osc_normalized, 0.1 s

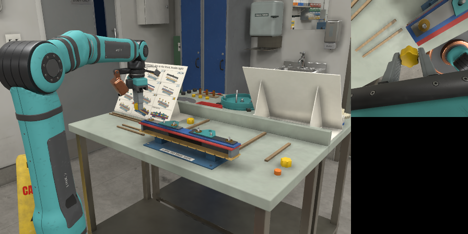R 567 78 146, 0 1 -100, -57 -82 -1, 35. Base. Camera -461 -635 477, 85 44 -30, 46 -89 -3

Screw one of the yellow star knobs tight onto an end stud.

[0.007, -0.066, -0.020, 0.000, 0.002, 0.132, 1.00, 0.000, 0.000, 0.000]
